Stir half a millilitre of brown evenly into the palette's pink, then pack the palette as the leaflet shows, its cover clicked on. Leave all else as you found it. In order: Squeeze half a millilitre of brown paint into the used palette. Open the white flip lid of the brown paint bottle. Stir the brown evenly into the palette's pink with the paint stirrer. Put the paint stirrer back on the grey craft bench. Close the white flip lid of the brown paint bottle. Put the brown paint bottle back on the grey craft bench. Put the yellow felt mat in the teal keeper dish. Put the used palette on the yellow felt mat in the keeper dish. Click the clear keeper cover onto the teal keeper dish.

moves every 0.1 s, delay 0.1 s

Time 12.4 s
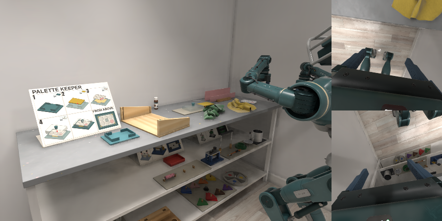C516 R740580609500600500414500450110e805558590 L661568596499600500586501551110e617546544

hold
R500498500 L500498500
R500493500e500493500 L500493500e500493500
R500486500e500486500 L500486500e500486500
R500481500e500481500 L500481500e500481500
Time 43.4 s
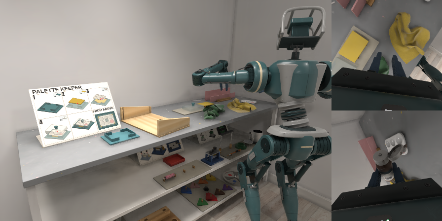C516 R699581694441556558522581445031e785569610 L615574653520593531584500445030e553542584

R480508518473522523500
R480510517473522522500
R481512516473522522500
R482514515473523521500
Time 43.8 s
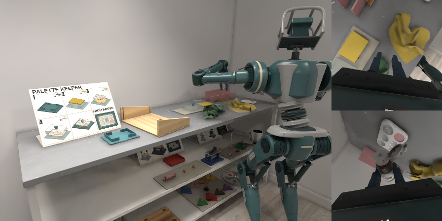C516 R690585702439559554477551417031e772574617 L615574653520593531584500445030e553542584

R484517514474522520500
R487518511478519516500
R490518508483515512500
R493514505490509508500
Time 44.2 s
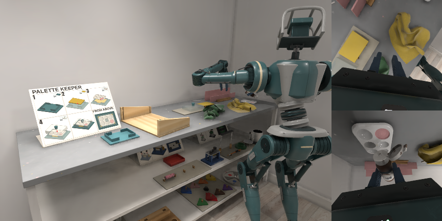C516 R684592708438561550443509418031e760577620 L615574653520593531584500445030e553542584

R497509503495504504500
R499505501
hold
R500500500
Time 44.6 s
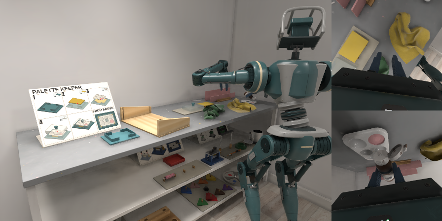C516 R682596709438561549438500421031e757578620 L615574653520593531583500445030e553542584

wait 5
R499500500
hold
hold
hold
R499500502
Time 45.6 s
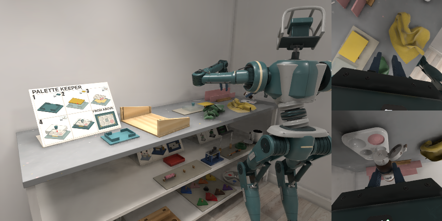C516 R682596709438561549438500421031e757578620 L615574653520593531584500445030e553542584

R497502505
R495503507
R494504508
R496503506
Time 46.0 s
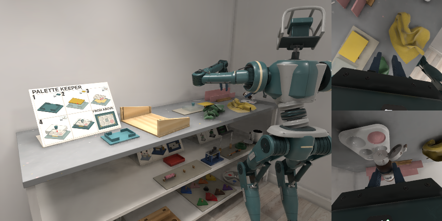C516 R681597711438562549438500421031e755578621 L615574653520593531584500445030e553542584

R499501503
hold
hold
R499500500
hold
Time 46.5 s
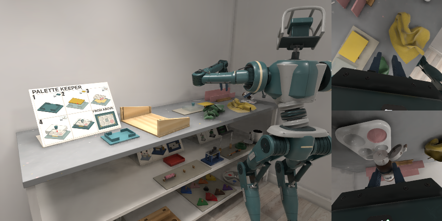C516 R680597712438561549438500421031e753577622 L615574653520593531583500445030e553542584

R500500500
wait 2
R500500499500500500506
R501500498
hold
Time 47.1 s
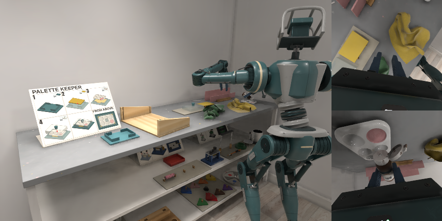C516 R680597712438561549438500421030e753577622 L615574653520593531583500445030e553542584

hold
hold
hold
hold
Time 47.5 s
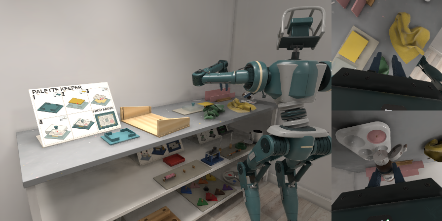C516 R680597712438562549438500421030e753577621 L615574653520593531583500445030e553542584

hold
hold
hold
hold
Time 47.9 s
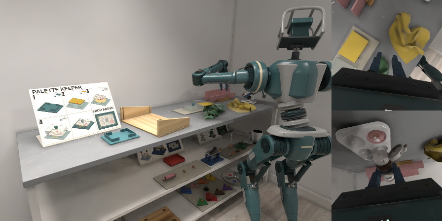C516 R680597712438561549438500421030e753577621 L615574653520593531583500445030e553542584

hold
hold
hold
hold
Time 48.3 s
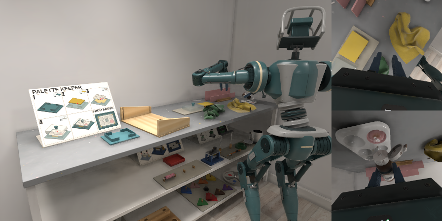C516 R680597712438561549438500421030e753577621 L615574653520593531583500445030e553542584

hold
hold
hold
hold
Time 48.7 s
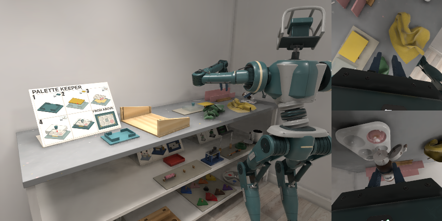C516 R680597712438561549438500421030e753577621 L615574653520593531583500445030e553542584

hold
hold
hold
hold
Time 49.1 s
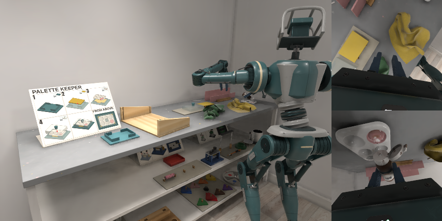C516 R680597712438561549438500421030e753577621 L615574653520593531583500445030e553542584

hold
hold
hold
hold
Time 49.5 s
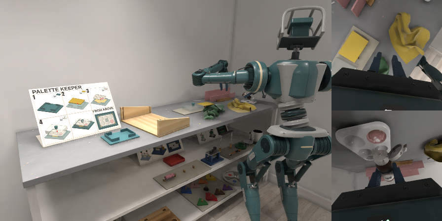C516 R680597712438561549438500421030e753577621 L615574653520593531583500445030e553542584

hold
R500500500500500500509
hold
hold
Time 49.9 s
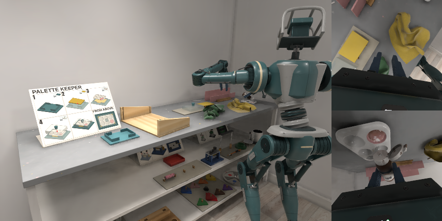C516 R680597712438562549438500421030e753577621 L615574653520593531583500445030e553542584

hold
hold
R500495500
R500490499502498498500
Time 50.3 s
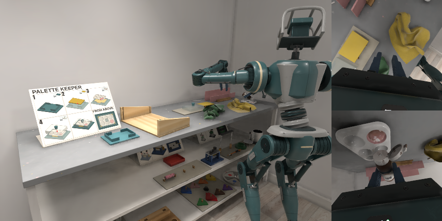C516 R680597712438562549438500421031e753577621 L615574653520593531583500445030e553542584

R503482498508494495500
R506477495513489491500
R510475490519484486500
R513475484524480482500
